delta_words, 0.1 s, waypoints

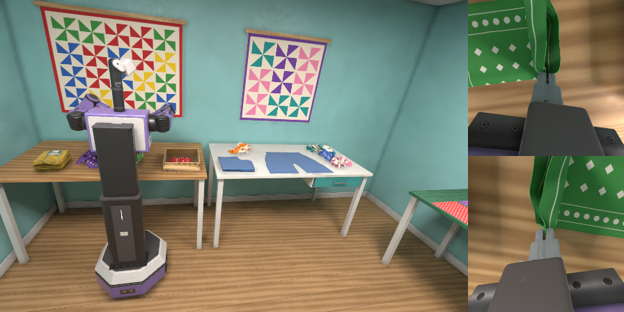R -733 764 1833, 9 98 -16, -88 0 -48, 3. L -707 759 1691, 2 96 28, 99 3 -15, 2. Base. Camera 881, 4 39 92, 100 -9 0

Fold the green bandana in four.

R left 27 up 8 near 5 tipnear 1 cw 9 tipright 2 open 3 L left 27 up 7 near 6 tipaway 3 ccw 10 tipright 2 close 2 B500500500
